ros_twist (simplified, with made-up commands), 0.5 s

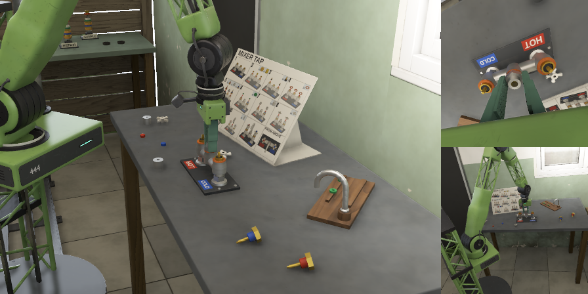R 624 105 72, 0 0 -100, -67 74 1, 28. Base. Camera 1212 -977 616, -42 81 -40, 89 46 0

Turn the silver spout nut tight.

twist: {linear: {x: 0.000, y: 0.000, z: 0.000}, angular: {x: 0.00, y: 0.00, z: -0.55}}
gripper: {position: 0.020}
cmd_vel: {linear: {x: 0.000, y: 0.000}, angular: {z: 0.000}}
